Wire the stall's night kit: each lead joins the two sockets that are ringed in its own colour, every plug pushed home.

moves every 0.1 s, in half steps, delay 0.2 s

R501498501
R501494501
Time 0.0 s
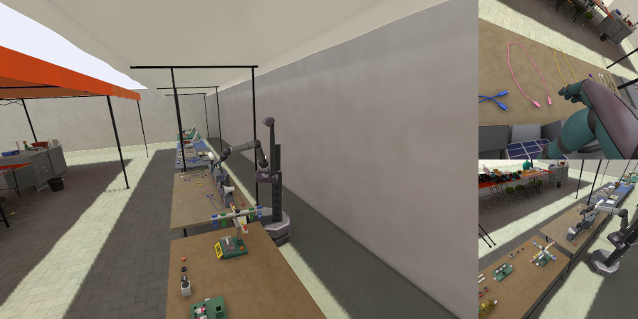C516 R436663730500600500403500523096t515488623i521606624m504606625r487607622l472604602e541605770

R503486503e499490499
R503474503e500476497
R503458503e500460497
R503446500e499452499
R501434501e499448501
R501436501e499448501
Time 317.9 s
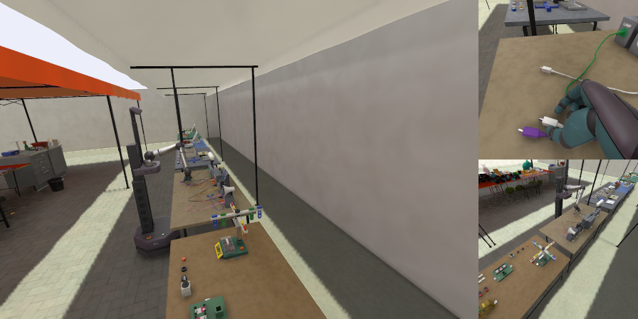C516 R324716816447583516529500596011t516528625i515565626m506543574r490540566l478539560e316612833

Rt499506499i501494500
R499502499t499507499i501494500
Rt498507499i500494500
Rt499508498i501493498l501500499
Rt500518493i503483492m500500497r500500498l501501498
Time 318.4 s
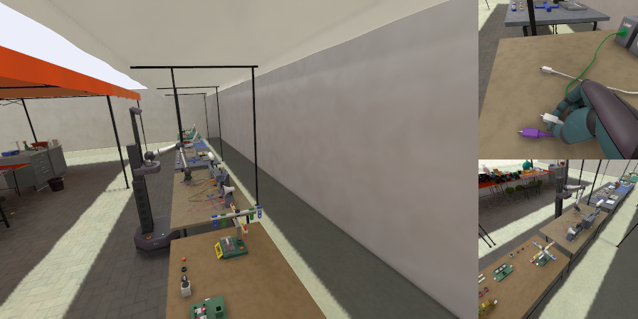C516 R324716817447583516529500596002t517534625i516558626m506543574r490540566l478539560e316612833

Rt502528487i505474486r500500497l501500497
Rt502528487i505473486m500500497r500500497l501500497
Rt502529488m500500497r500500497l501500497
R499498499t502528488m500500497r500500497
R501490499m500500497r500500497l500500498
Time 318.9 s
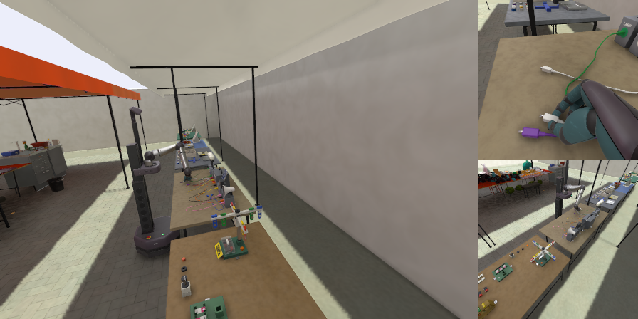C516 R324716816447583516529500596000t517536624i517556625m506544571r490540563l479539557e317612832

R504480496m500500497r500500497l500500498
R508468494t501520492i503481492m500500497l500500498
R511462494t500513496i502488496m500500497r500501497l500501498
R511462494m500500497l500501498e494480500
R510468495i502487495
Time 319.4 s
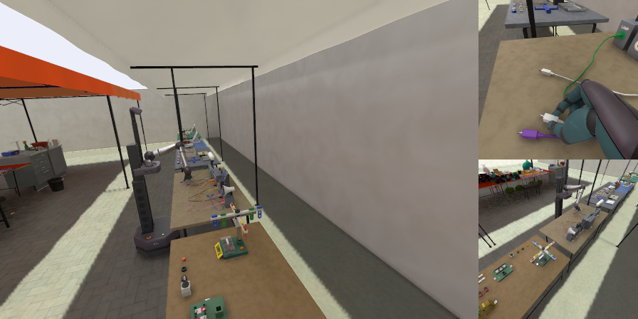C516 R325713816447583516529500596000t516535624i516557625m506544566r490540559l479539553e316610832

R506480497m500501498r499501499l500501499
hold
hold
R499498499t502514495r500502499l500501499
hold
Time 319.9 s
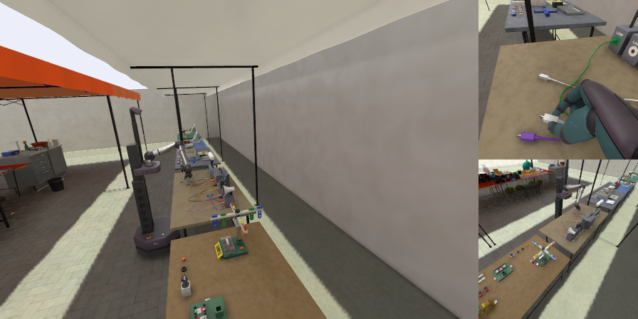C516 R327708816447583516529500596001t516535625i516557626m506545563r490541557l478541551e315606832

hold
R507494498
R518486498
R539472496501502499500
R559462495500506500500e505490483
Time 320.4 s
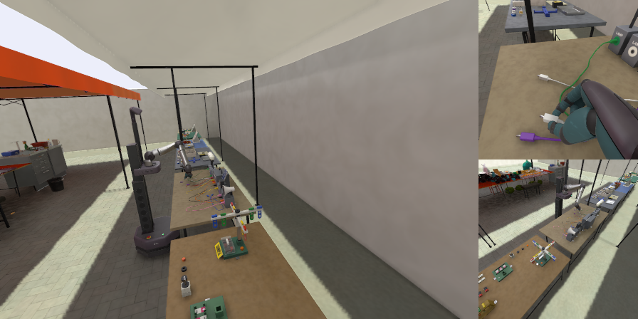C516 R327708816447583516530500596001t516535624i516557626m506545563r490543556l478542550e315606832

R569460494500516500500e505486480
R568468492500528500500e506490479
R561478491500540500500e505488480
R553488490497546500500
R546492492497548500500
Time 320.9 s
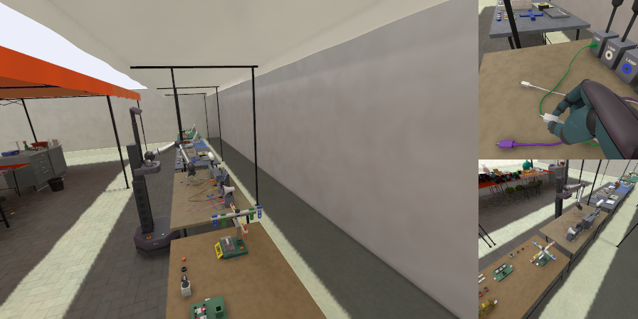C516 R340701815449583522540500592001t516535624i516557626m506545563r490543556l478542550e316604829

R544496492497548500500
R541496492499548501500
R542496490499548501500e497488497
R542494493497546500500
R542496493497546500500
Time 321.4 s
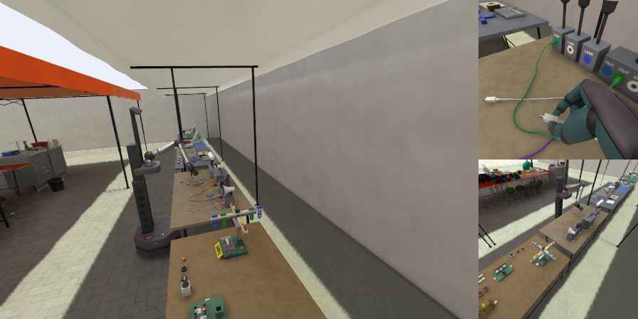C516 R351699814458583537569502573001t516535624i516557626m506545563r490543556l478542550e316600825

R544496494497546500500
R544496494497548500500
R542496496496548502500e488486516
R542496496497548503500e486488520
R542496496497548503500
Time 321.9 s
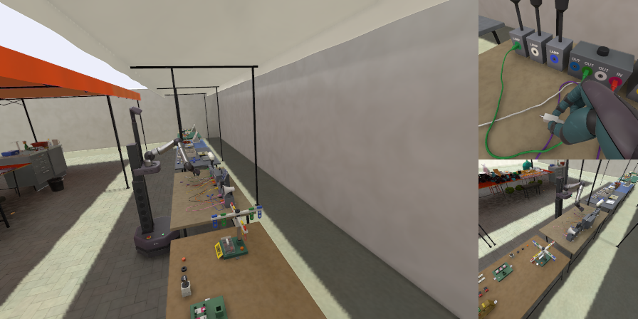C516 R361699813473584548589504545001t516535624i516557626m506545563r490543556l478542550e315597826

R544496497497548503500
R544496497496546502500
R544498497497546503500t503513496
R544498497497546503500
R544498497497548503500
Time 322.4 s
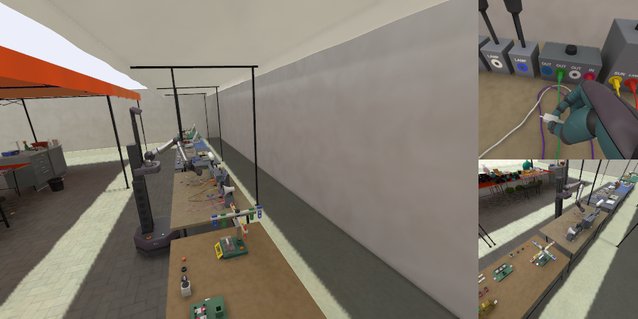C516 R371698813488584553599507511001t516535624i516557626m506545563r490543556l478542550e312594830

R542496499497548503500e481496532
R542496499497548503500t501515495i502486495
R540498499497548503500t501518494i503483494
R538498497499548501500t500515495i502486495
R534500499499548501500t500513496i501487495
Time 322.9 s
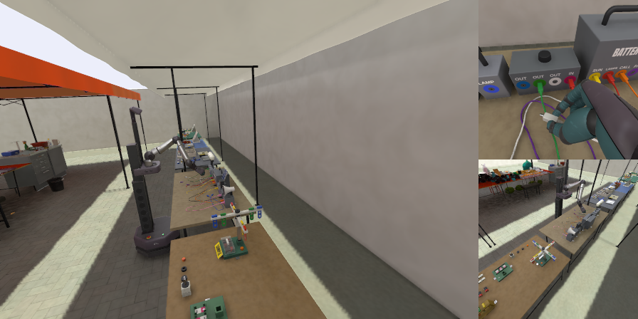C516 R382698813505585553597510476001t518535624i516557626m506545563r490543556l478542550e308592835

R531500499500546500500i501486495
R527500501500546500500
R524500498499548499500
R520502499499548499500
R514502500498548496500
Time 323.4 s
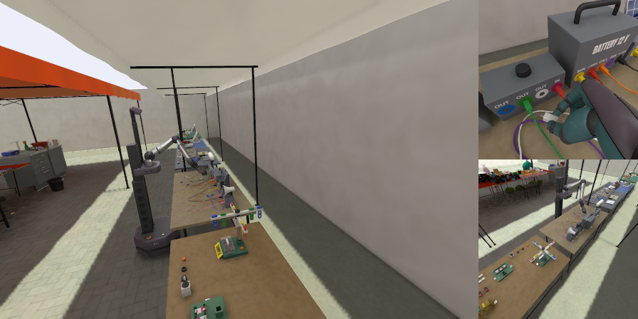C516 R390698813521585548583510445001t518535624i516557626m506545563r490543556l478542550e305591840

R507504501498548496500
R500504500497548494500
R496506502496546493500
R492508500494546492500
R492508500494546492500
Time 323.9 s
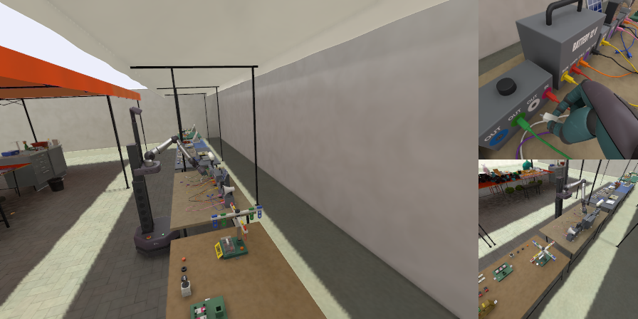C516 R393699812539585536558508419001t518535624i516557626m506545563r490543556l478542550e301592846

R493510502494544492500e485522527
R504514504496538493500
R520522505497528494500
R530526506498518496500
R533524506499510499500
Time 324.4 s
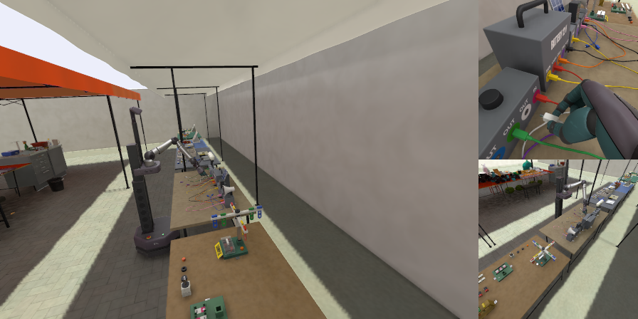C516 R393702813552583518530502405001t517535624i516557626m506545563r490543556l478542550e297598854

R524518506
hold
hold
hold
hold
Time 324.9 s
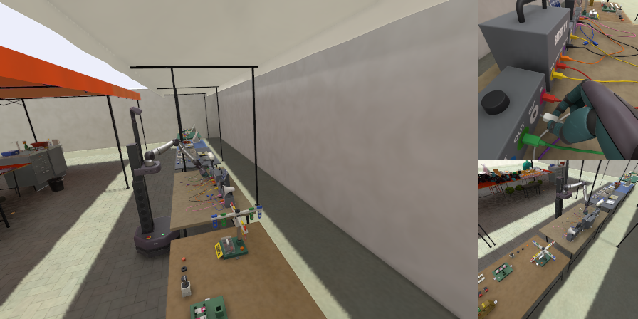C516 R398706814554583514524500403001t517535624i516557626m506545563r490543556l478542550e301602851

R500500500500504500500t499513496
R500500500500512500500
R499500501500518500500e512496484
R499500501500522500500e516494477
R500500503500520500500
R500500503500518500500
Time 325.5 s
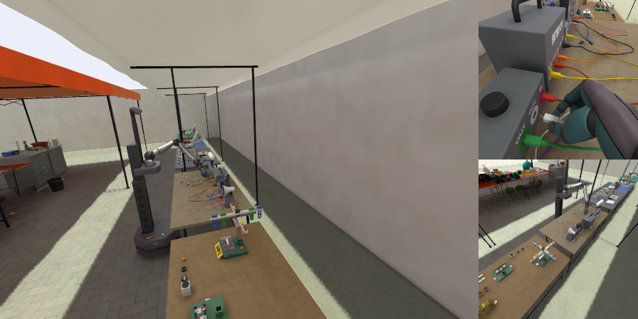C516 R398706814555583510517500402001t516535625i516557626m506545563r490543556l478542550e302602850

R500498500501512499500
hold
hold
hold
hold
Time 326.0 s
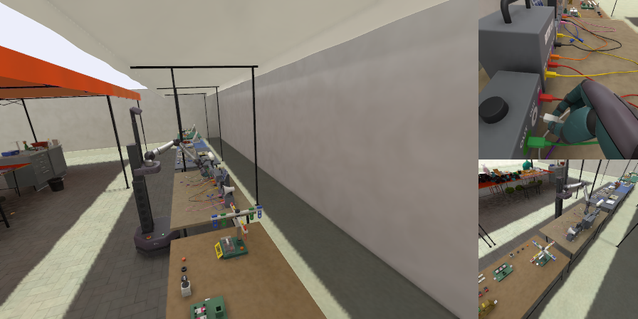C516 R398706815556583505508501400001t516535625i516557626m506545563r490543556l478542550e304602847

R501500499500496500500
R501500499500492500500
R503498497500490500500
R503498497500490500500
R506496500500492500500
R507498501t502513496
R510498501
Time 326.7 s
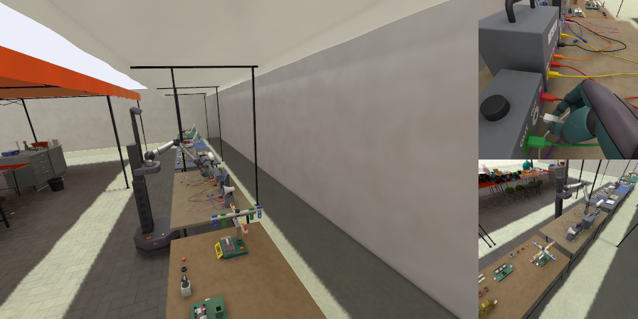C516 R399706815556583507512500401001t516535625i516557626m506545563r490543556l478542550e304602848

R510498501
R508498500
R508498500
R510498501t502516494i503484493
R511500502t503519493i503481492
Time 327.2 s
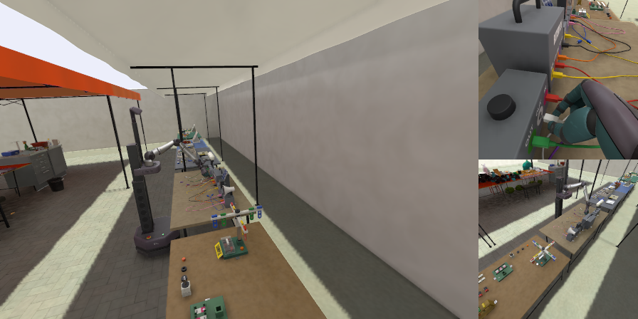C516 R401706815555583508514500401001t516535625i516557626m506545563r490543556l478542550e305602847

Rt504521492i504478491
R507500501t505523491i505476489
Rt505526489i505473487
Rt506527488i506472486
hold
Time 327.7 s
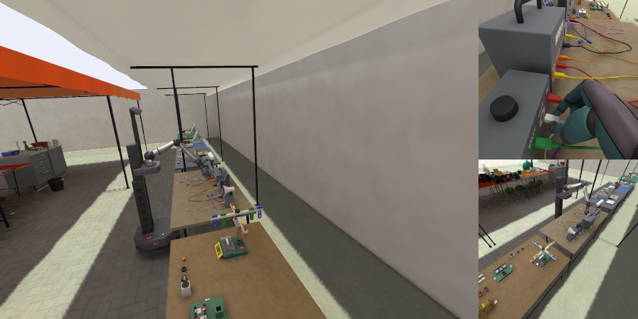C516 R402706815555583508514500401000t515536624i516557626m506545563r490543556l478542550e306602846

hold
R507500504t506529487i506470485
R511500505
R516500507i506470484
R517498508t507529487
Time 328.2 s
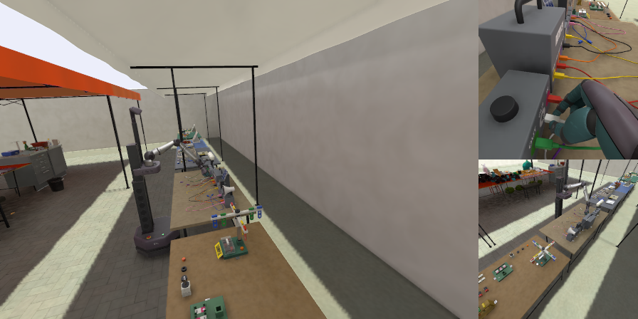C516 R402706815555583508514500401000t515537624i516557626m506545563r490543556l478542550e306602846

R516498509
R517498511
hold
hold
Rt506528487
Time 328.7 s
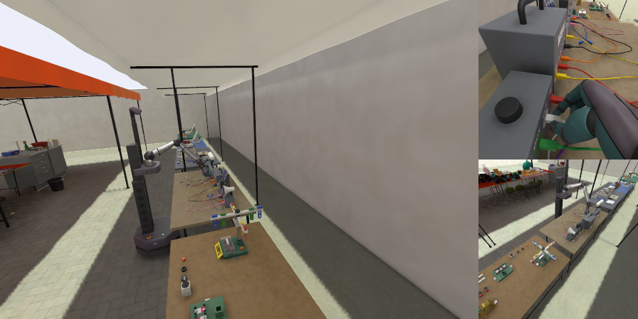C516 R404706816555583507513500401000t513538624i516558626m506545563r490543556l478542550e307603844

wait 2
R503502503
R494502495
R494502495
R496502496
hold
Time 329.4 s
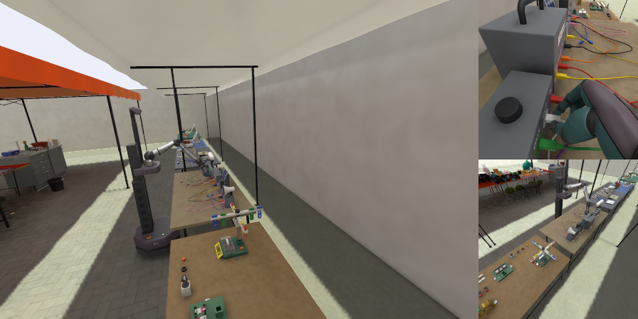C516 R403706816555583508514500401000t513538624i516558626m506545563r490543556l478542550e307602845

hold
Rt503522491i504476490
Rt501508497i501492497
Rt500499500i500501500
Rt500497500i500503500
Rt500495500i500505500
Rt501489500i499510499m500498503r500498504l500499503
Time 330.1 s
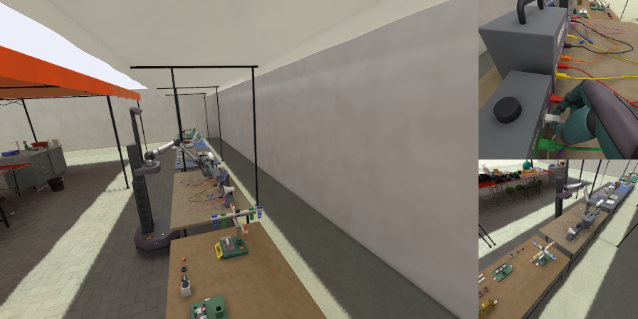C516 R403706816556583508514500401001t514536624i516560626m506545563r490543556l478542550e306602845

Ri499508499m500499507r500499504
Rt501494501i499504500m500499505r500498507l501498506
R497496497m500500503l501499503
R490486496m500500502r500500504l501498503
R481472493t500501500r500500502l501499503
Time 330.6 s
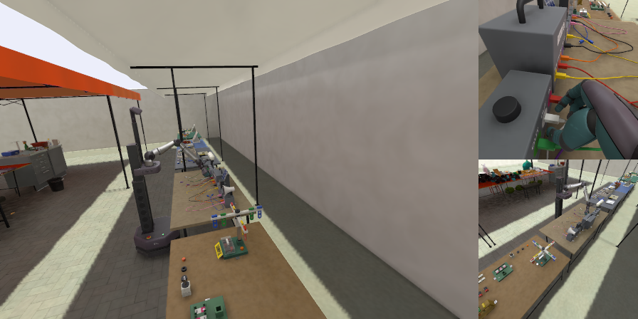C516 R403706816555583508514500401016t515525624i515569625m506543569r490541561l478540555e306602845

R473454491500494500500m500500502r500500502
R469444492500486500500m500500502r500500502
R474452495501474501500m500500502l500500501
R483464498501464501500m500500502r500500501e472468515
R492476500503456503500m500500502e477486519
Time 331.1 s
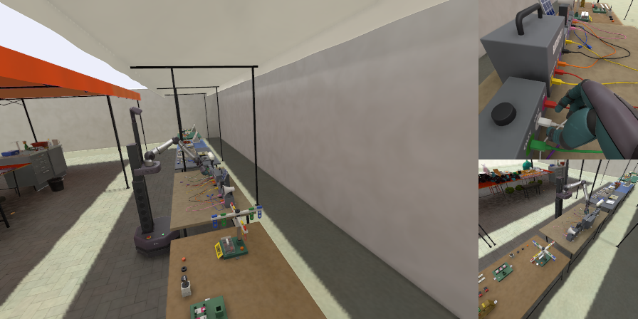C516 R399699815555583511519500402015t515526625i515569626m506543571r490541565l479539559e303596846

R496482502503454503500
R497484503504454501500m500501502
R497484503503454503500
R496484504503454503500
R496484504503454503500
